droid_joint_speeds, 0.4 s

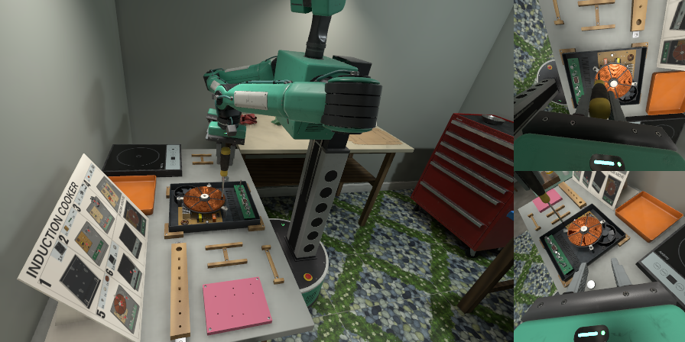R joints 68 38 -86 136 42 -60 42, 427 16 198, 34 61 -71, 87 -49 0, 45. L joints 121 62 -124 132 96 -76 141, 424 279 240, 2 0 -100, 97 -25 2, 29. Torso joints 681. Base. Camera 561 1035 661, -27 -82 -50, -96 24 12

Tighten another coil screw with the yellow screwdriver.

[0.00, 0.00, 0.00, 0.00, 0.00, 0.00, 0.00, 0.59, -0.04, 0.07, -0.03, 0.08, -0.12, 0.01, 0.58, 1.00, 0.000, 0.000, 0.000, 0.000]
